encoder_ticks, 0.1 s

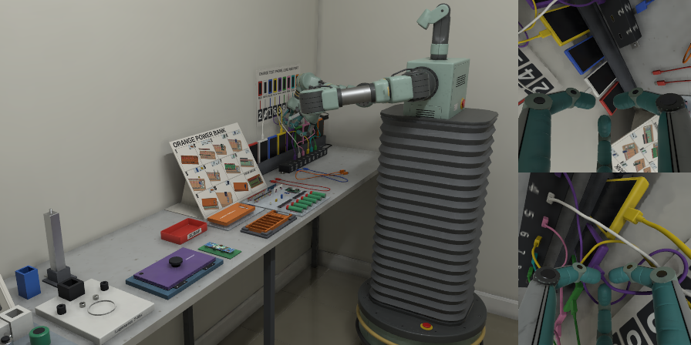R joints 69 0 -38 47 59 -105 59, 736 -81 182, 39 0 -92, 92 1 39, 13, tips 0 -14 133, 13 7 133, -13 7 133. L joints 80 37 -89 120 67 -103 119, 578 141 218, 71 1 -71, -71 -1 -71, 27, tips 0 21 133, 19 -11 132, -19 -11 133. Torso joints 386. Base. Camera -487 2041 679, 53 -80 -29, -84 -55 0
2835,2044,1620,2584,2720,854,2722,13,0,-14,133,13,7,133,-13,7,133,2957,2466,1030,3419,2815,872,3398,27,0,21,133,19,-11,132,-19,-11,133,386,0,0,2048

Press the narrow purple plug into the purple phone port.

2835,2044,1620,2584,2720,854,2721,6,0,-15,133,8,5,133,-8,4,133,2957,2466,1030,3418,2815,872,3398,27,0,20,133,19,-11,132,-19,-11,133,386,0,0,2048
